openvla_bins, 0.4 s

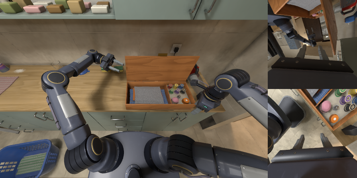R 339 105 490, 0 60 80, 63 -62 47, 57. L -93 -143 593, 89 42 -20, 46 -86 22, 42. Base. Head 0 53. Camera 651, 0 -61 -80

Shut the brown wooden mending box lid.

137 133 123 128 133 136 133 127 109 135 91 103 99 98 128 128 128 128 128
